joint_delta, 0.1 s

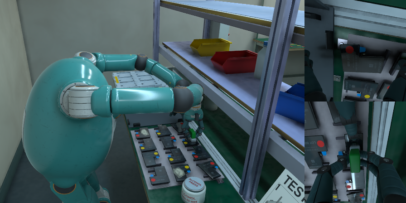R joints 97 32 -88 74 94 -75 63, 523 -34 43, 1 0 -100, 100 -1 1, 15, tips 0 -16 144, 12 16 145, -12 16 145. L joints 88 41 -82 83 -96 79 -23, 513 117 14, 1 6 -100, 10 -99 -6, 126, tips 0 103 125, 12 -102 129, -12 -102 129. Torso joints 474. Base. Camera 60 -1057 709, 22 89 -40, 97 -24 1

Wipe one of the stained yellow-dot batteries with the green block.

R496513501508499499495485t500518492i500487495m500486495 L505491492491496512504500t500499501i500500500m500500500 B500500500
